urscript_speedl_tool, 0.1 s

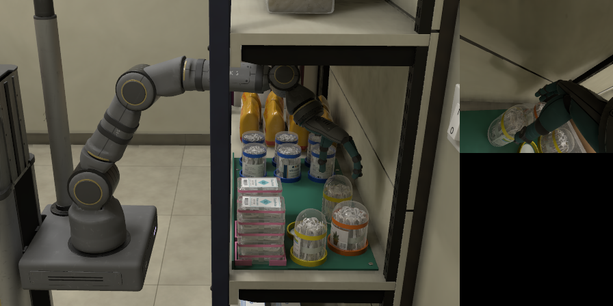R 224 518 1101, 15 98 -15, 68 -21 -70, 74, tips 13 -4 105, 18 83 106, 3 83 105. Base. Camera 631, 0 40 92, 100 0 0

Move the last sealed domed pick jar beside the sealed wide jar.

speedl(in_tool([-0.001, -0.019, 0.092, 0.00, 0.00, 0.00]), a=5)
rq_move(22)
set_thumb([0.000, 0.010, 0.000])
set_index([0.000, -0.010, 0.000])
set_middle([0.000, 0.000, 0.000])
set_base([0.000, 0.000, 0.00])
